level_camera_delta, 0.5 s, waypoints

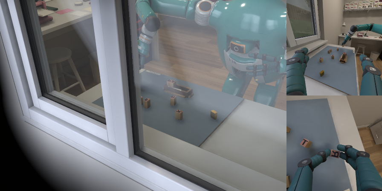R -90 676 1406, -46 87 -20, -63 -17 75, 17, tips 0 -17 145, 12 15 146, -12 19 147. L 377 532 1117, -95 7 32, 32 2 95, 126, tips 0 75 145, 12 -74 147, -12 -74 147. Camera 1521, -3 50 86, 100 5 0

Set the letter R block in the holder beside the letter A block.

R500490500500500500484t500502499i500500500m500496499
